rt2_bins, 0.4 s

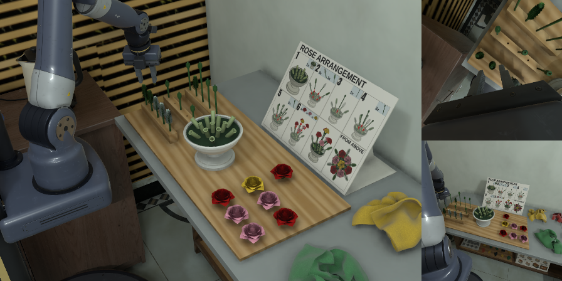R 429 256 992, 12 16 -98, 81 -58 1, 34. Base. Camera -77 -1223 1841, 35 73 -58, 88 -47 -6

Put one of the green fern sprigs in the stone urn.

0 129 133 117 128 128 128 175 128 128 128
